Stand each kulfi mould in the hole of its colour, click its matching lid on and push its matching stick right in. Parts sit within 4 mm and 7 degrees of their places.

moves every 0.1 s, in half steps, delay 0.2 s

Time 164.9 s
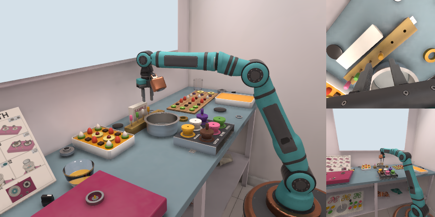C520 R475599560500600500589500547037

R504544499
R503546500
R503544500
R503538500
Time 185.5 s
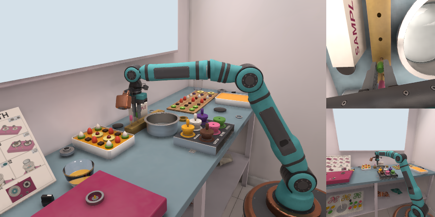C520 R462613538501600500593499462014

R506408501
R523386498
R547380493
R579390486
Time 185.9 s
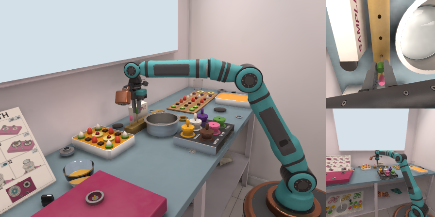C520 R462603538500600500593500462014

R604410483
R623434479
R635452477
R641466475
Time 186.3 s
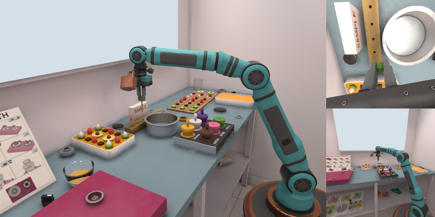C520 R474586536500600500593500462014

R644476476
R645484475
R645490475
R645494475
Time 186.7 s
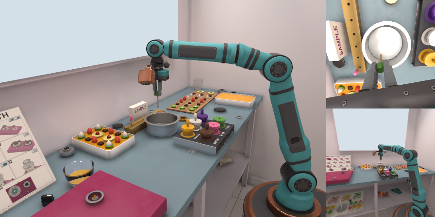C520 R499581531500600500593500462014

R645494475
R647496476
R647494476
R647496476
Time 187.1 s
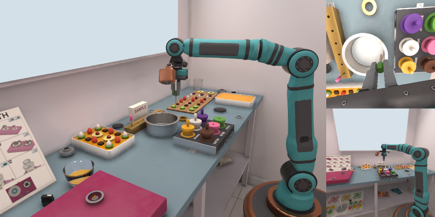C520 R522580527500600500593500462014

R645496475
R645496475
R644496476
R635504477
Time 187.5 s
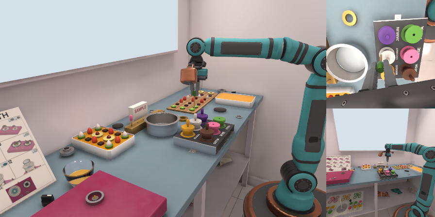C520 R545580522500600500593500462014

R622512480
R588522485
R554526490
R524520495
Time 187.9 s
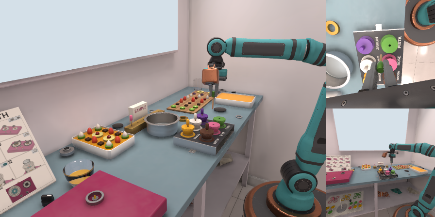C520 R563581519500600500593500462014

R510512497
hold
hold
hold
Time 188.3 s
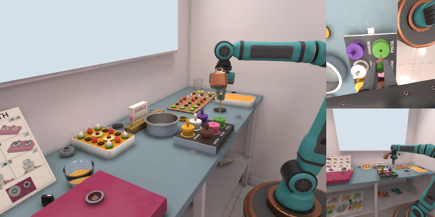C520 R568585518500600500593500462014

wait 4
R500498497
hold
hold
hold
R502506503
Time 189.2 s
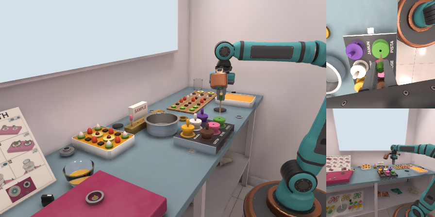C520 R568585518500600500593500462014

R501516504
R501530504
R502540503
R503540500
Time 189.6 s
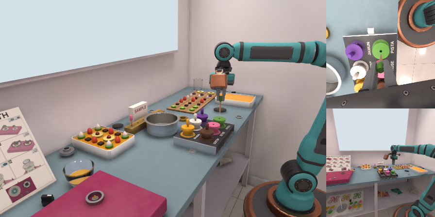C520 R568587519500600500593500462014

R503534500
R502534499
R502536499
R502546499
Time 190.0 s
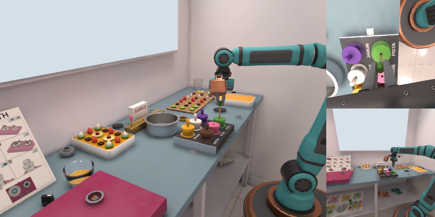C520 R568594519500600500593500462014

R502556499
R502560499
R502558499
R502548499
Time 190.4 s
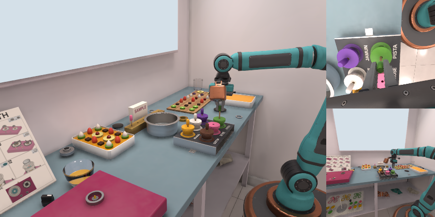C520 R568602519500600500593500462014

R502536499
hold
R502512499
hold
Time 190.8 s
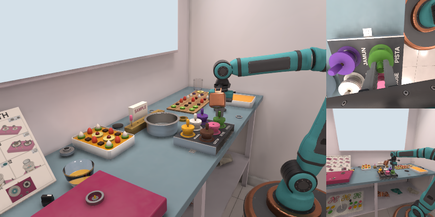C520 R568607519500600500593500462014

hold
R501504502
R501500502498500501518
hold
R502498499
hold
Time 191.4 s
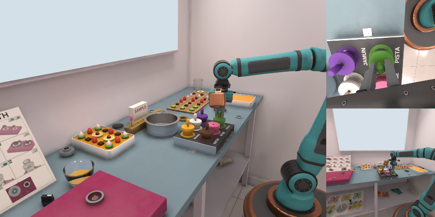C520 R568607519500600500593500462032

R503494498
R502484499
R502470499
R500448500
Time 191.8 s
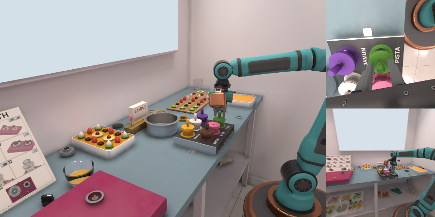C520 R568607519500600500593500462032

R493432500
R467430502500502500500
R435438503500504500500
R402460505500506500500
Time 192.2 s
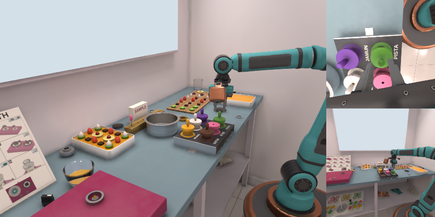C520 R566597519500600500593500462032

R378480506500506500500
R363496507500506500500
R359504507500506500505
R357506509500506500500
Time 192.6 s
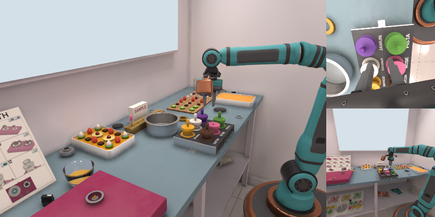C520 R546593521500600499591500459033

R357506509501506502500
R357506509501506502500
R357508509501506502500
R357508509
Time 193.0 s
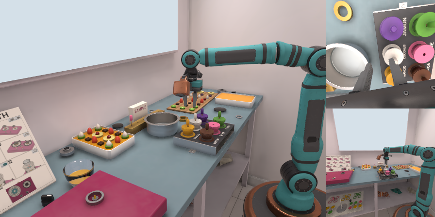C520 R525594522500600500590500456037

R357508509500506500500
R360506509500506500500
R360506509501506502500
R358506510500506503500
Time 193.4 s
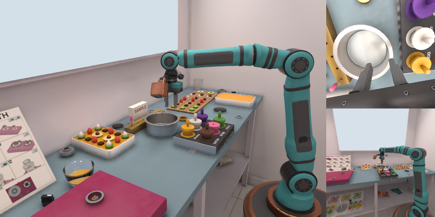C520 R498596524501600500588499452037

R357508509500506503500
R357508509500506500500
R359508507501506502500
R369514507
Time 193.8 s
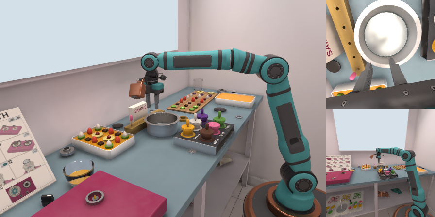C520 R478597526500600500586500450037

R386522507501504502500
R419528505500504500500
R451530504
R478520501
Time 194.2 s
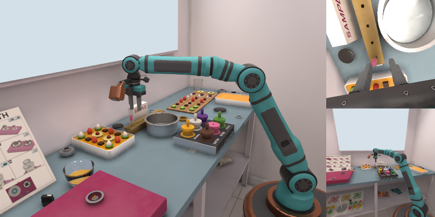C520 R458600527501600500585500448037

hold
hold
hold
hold
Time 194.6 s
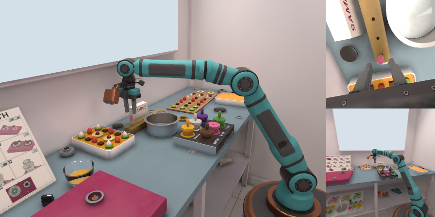C520 R455603527500600500585500447037

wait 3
R506496501
hold
hold
R503496500
hold
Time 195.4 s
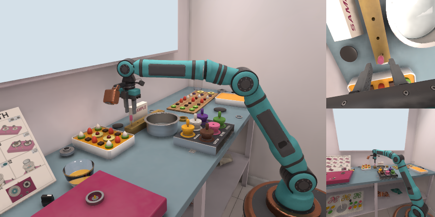C520 R455603528500600500585500447037

hold
R502504499
R500514497
R500530497
R502542496
R503542498
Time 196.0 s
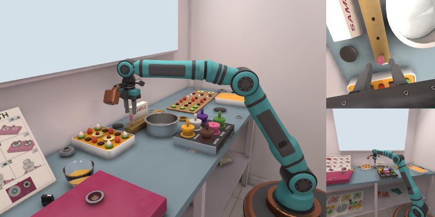C520 R455605527500600500585500447037

R502534499
R503518500
R503508500
hold
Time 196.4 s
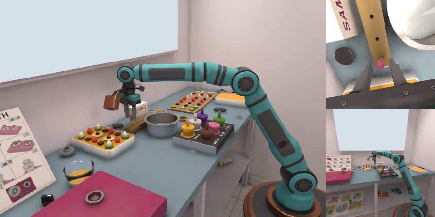C520 R455612527501600500585500447037

R503498500500500503463
hold
R503496500
R503496500500500500500
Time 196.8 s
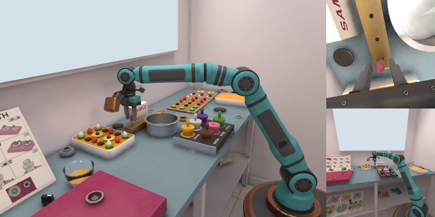C520 R455613527500600500585500447025

hold
hold
hold
R503484500
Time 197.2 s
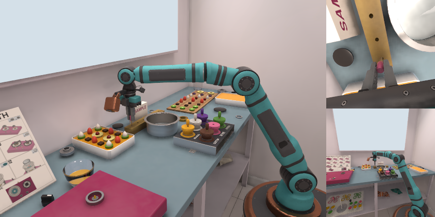C520 R455613527500600500585500447014

R503468500
R503438500
R506410498
R525392494
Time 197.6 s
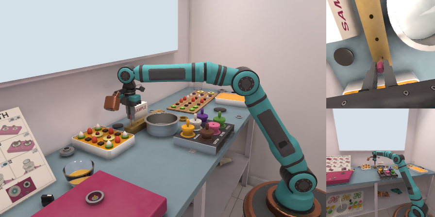C520 R455607527500600500585500447014

R550388488
R583400481
R608418475
R625440470
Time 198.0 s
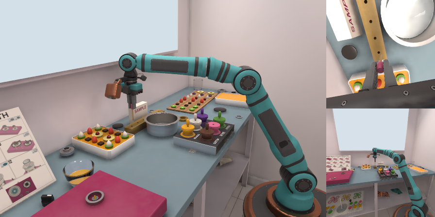C520 R463591525500600500585500447014

R633454469
R637466466
R639472467
R641476465
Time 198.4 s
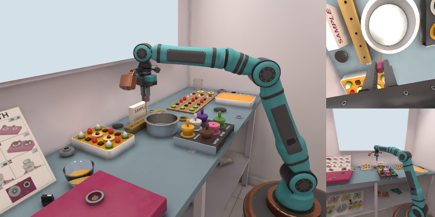C520 R481584520500600500585500447014

R641478465
R641478465
R641480465
R641478465
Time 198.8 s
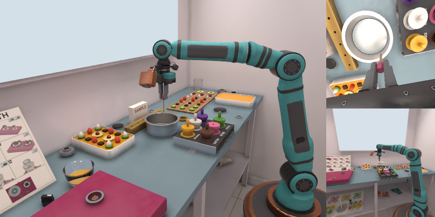C520 R503581514500600500585500447014

R641478465
R641478465
R641482465
R642488467
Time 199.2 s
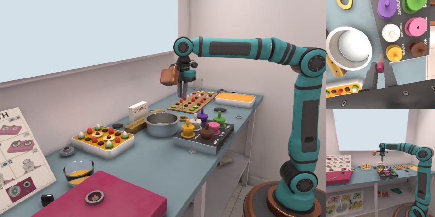C520 R526578508499600500585501447014

R639498467
R625518470
R605536474
R573544484
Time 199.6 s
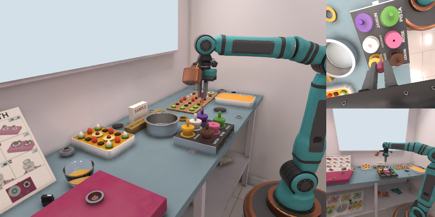C520 R548578503499600500585501447014

R543540491
R519526496
hold
hold
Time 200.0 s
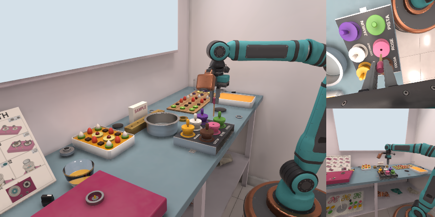C520 R557585501500600500585500447014

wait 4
R502498499
hold
hold
R500506500
R501516502
R501530502
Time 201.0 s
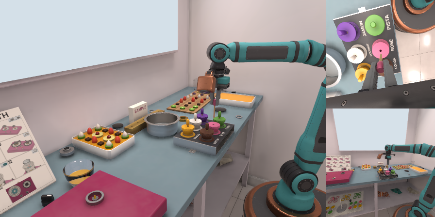C520 R557585500500600500585500447014

R503540500
R502540499
R502536499
R502532499
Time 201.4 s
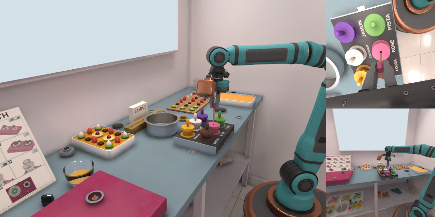C520 R557591501500600500585500447014

R503536500
R503546500
R502558499
R502562499
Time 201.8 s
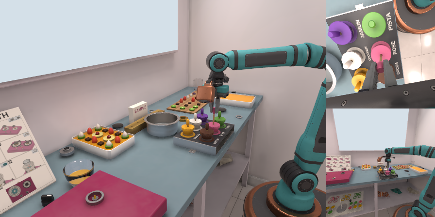C520 R557598501500600500585500447014

R502558499
R502548499
R502536499
R502524499
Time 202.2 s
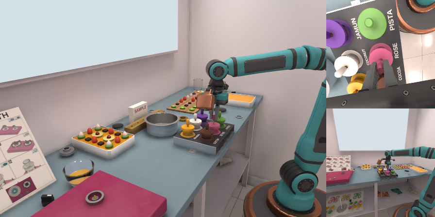C520 R557605501500600500585500447014

hold
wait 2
R500506500
R500500500500500500518
hold
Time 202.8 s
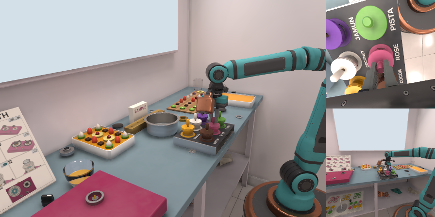C520 R557607501500600500585500447014

R502498499
hold
R504494499
R503486500
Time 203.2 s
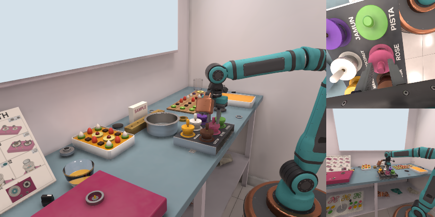C520 R556607501500600500585500447032

R503474500
R502452499
R502428499
R500404500
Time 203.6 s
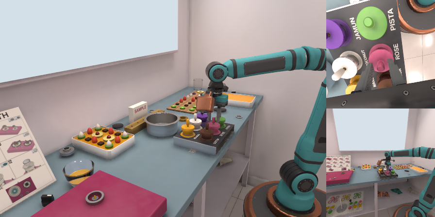C520 R557603501500600500585500447032

R495388504
R487390510
R480404513
R476430515
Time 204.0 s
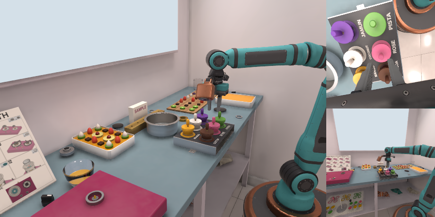C520 R556588501500600500585500447032

R480454513
R489474508
hold
hold
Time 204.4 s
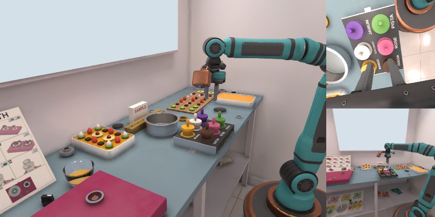C520 R552579503500600500585500447032

hold
hold
hold
hold
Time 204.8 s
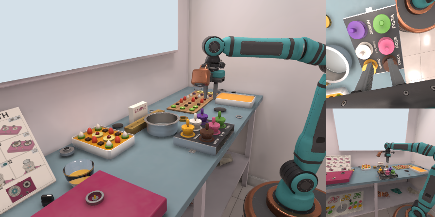C520 R552578503500600500585500447032

R503498500
hold
hold
hold
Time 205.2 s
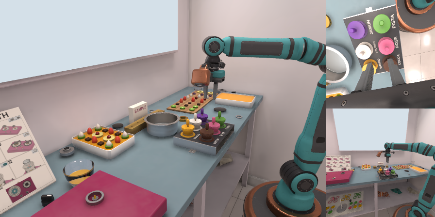C520 R552578504500600500585500447032

hold
hold
hold
hold
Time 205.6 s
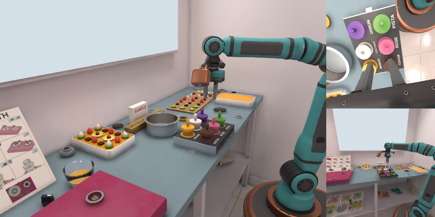C520 R552578504500600500585500447032

done
